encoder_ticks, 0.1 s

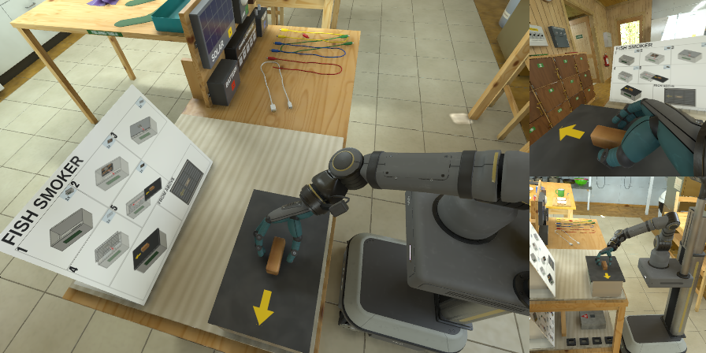R joints -88 36 -82 121 113 51 -39, 487 254 137, 1 77 -64, 100 -2 -1, 44, tips 13 11 104, 20 68 106, 5 68 105. Torso joints 446. Base. Camera 428 431 655, 20 -55 -81, -96 -26 -6
1042,2462,1110,3420,3334,2634,1600,44,13,11,104,20,68,106,5,68,105,446,0,0,2048

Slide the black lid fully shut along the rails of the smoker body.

1034,2456,1100,3418,3322,2632,1608,45,13,11,104,20,68,106,5,67,105,446,0,0,2048
